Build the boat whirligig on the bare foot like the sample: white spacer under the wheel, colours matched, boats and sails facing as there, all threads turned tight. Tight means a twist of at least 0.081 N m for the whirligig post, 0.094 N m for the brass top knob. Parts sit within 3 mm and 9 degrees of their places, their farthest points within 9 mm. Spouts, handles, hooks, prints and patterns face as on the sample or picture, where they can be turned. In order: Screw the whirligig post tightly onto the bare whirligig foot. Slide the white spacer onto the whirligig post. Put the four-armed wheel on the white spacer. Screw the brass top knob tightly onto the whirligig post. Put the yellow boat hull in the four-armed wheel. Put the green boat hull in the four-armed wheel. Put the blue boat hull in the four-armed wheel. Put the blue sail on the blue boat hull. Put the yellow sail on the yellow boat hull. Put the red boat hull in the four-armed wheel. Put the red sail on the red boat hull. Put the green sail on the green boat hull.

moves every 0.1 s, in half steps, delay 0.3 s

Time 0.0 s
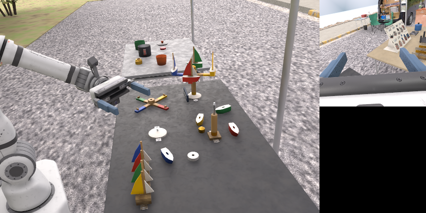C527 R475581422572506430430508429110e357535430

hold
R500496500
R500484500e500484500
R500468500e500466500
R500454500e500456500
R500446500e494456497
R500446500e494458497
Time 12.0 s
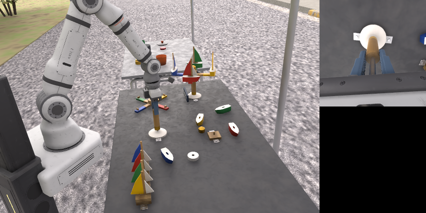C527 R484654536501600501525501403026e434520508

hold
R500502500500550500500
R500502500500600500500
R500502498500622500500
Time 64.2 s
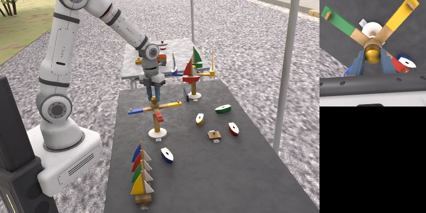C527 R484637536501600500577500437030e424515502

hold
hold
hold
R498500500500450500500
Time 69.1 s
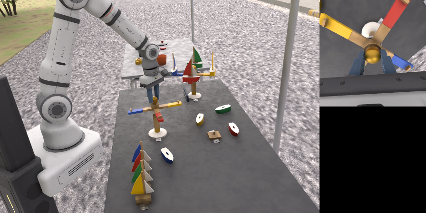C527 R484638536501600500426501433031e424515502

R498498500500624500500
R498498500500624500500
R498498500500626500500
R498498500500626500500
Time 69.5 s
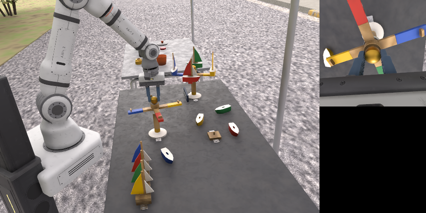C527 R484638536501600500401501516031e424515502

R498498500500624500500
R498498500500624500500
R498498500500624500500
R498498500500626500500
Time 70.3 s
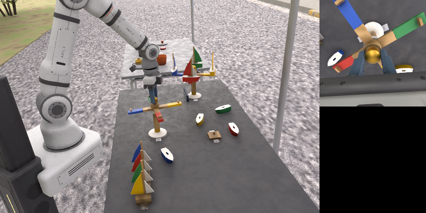C527 R484638536501600500537500593031e424515502

R498498502502624500500
R498498502500624500500
R498498502500626500500
R498498502502626500500
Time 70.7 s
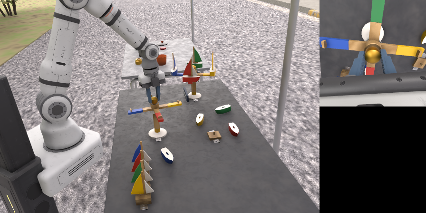C527 R484638536501600500596499530031e424515502

R498498500502620500500
R498498498500580500500
R498498500500536500500
hold
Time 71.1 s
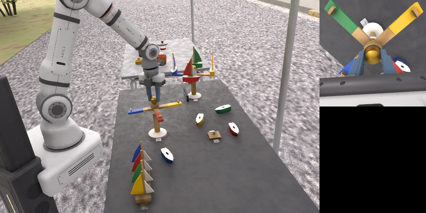C527 R484638536501600500585499447031e424515502

hold
R498498500500504500519
hold
hold
hold
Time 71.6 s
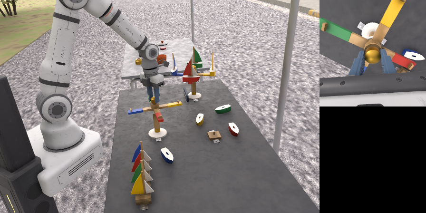C527 R484638536501600500569499428031e424515502

R500500500
hold
R500490500500500500504
R500474500
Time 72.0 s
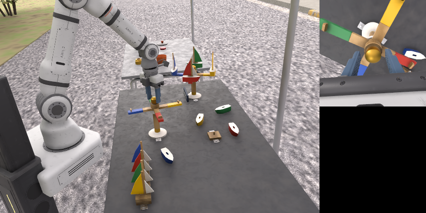C527 R483637536501600500568499427050e424515502

R512458503500498500500
R531452511
R558466522500492502500
R581494530500484502500
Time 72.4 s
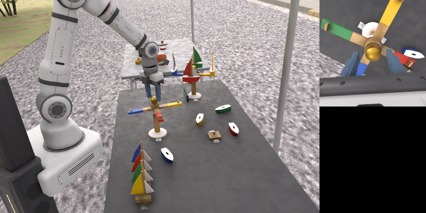C527 R484634536501600500568499427054e423514501

R595520534500480500500
R597536536500478500500
R593544533500476498500
R591550533500476498500
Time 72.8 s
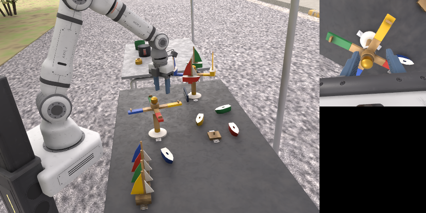C527 R497629541500600500574500432054e427516503

R587556531500476498500
R583564530500476500500
R578570528500476500500
R572578527500478498500
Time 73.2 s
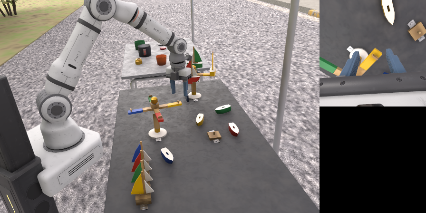C527 R516639547501600500584499446054e444527511

R562584524502478498500
R548588519502480498500
R533578511500486498500
R516560506
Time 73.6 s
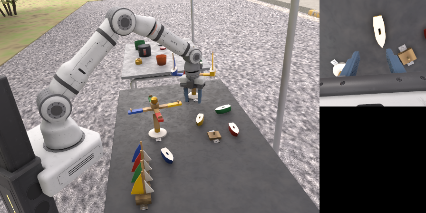C527 R532654553500600499592499460054e460543518

R506534503
R502514500
hold
hold
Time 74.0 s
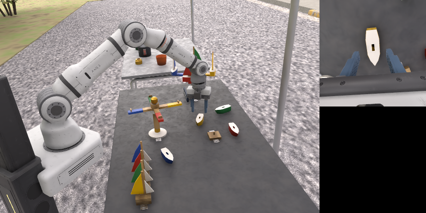C527 R538669555501600499595499468054e468556522

hold
R498514500
R498530500
R498542500
R502542500500498500488
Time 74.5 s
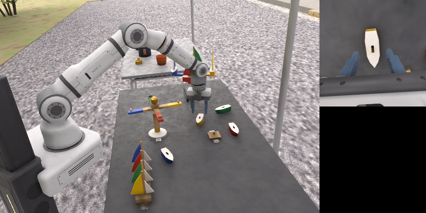C527 R538670555501600500595499468054e469557522

R500534498
R500526498500500500460
R500514500500500500460
R500508500500500500460
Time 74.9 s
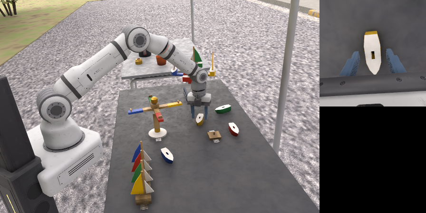C527 R538678555501600500595499469054e471562523

R500502500502500500465
hold
hold
R498498498
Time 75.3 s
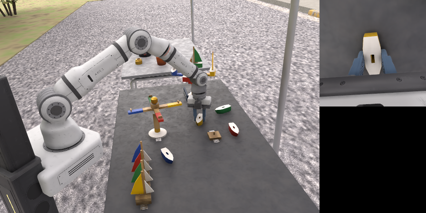C527 R538681555501600500595499469031e472564524

R499484494500496500500
R501464488500490500500
R502454480500470500500
R503454472500448500500
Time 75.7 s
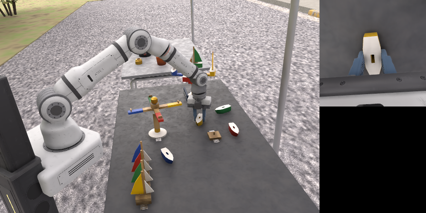C527 R538680555501600500595499469031e472564523

R499462468500434500500
R499468472500430498500
R499472474500430498500
R496472476498430500500
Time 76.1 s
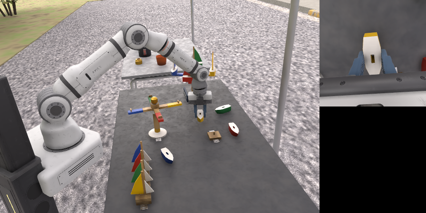C527 R538672551501600500600499495031e470558520

R496470476498428500500
R494470477500428500500
R494470477502428500500
R492470477500428500500
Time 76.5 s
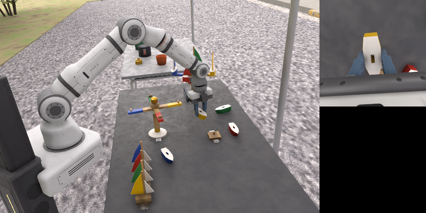C527 R538666545502600500590498544031e468552516

R492470477500428500500
R490470481500428500500
R488470481500428500500
R486468482500428500500
